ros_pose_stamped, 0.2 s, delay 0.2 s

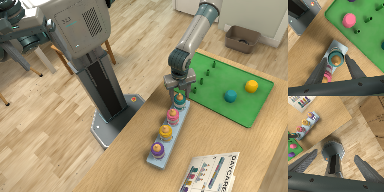R 339 -217 544, 0 0 -100, -50 -87 0, 128. L 542 170 134, 0 0 -100, 44 90 0, 62. Base. Camera 946 -227 998, -51 26 -82, 63 76 -14
right_pose: {position: {x: 0.3391, y: -0.2167, z: 0.5442}, orientation: {x: -0.966, y: 0.259, z: 0.000, w: 0.002}}
right_gripper: {position: 0.1280}
left_pose: {position: {x: 0.5415, y: 0.1695, z: 0.1341}, orientation: {x: -0.227, y: -0.974, z: 0.000, w: 0.002}}
left_gripper: {position: 0.0617}
base: {forward: 0.0000, left: 0.0000, turn_left: 0.000}

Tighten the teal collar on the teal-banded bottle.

right_pose: {position: {x: 0.3385, y: -0.2168, z: 0.5447}, orientation: {x: -0.966, y: 0.259, z: -0.001, w: 0.002}}
left_pose: {position: {x: 0.5410, y: 0.1698, z: 0.1357}, orientation: {x: -0.130, y: -0.991, z: -0.002, w: -0.001}}
base: {forward: 0.0001, left: -0.0001, turn_left: 0.000}
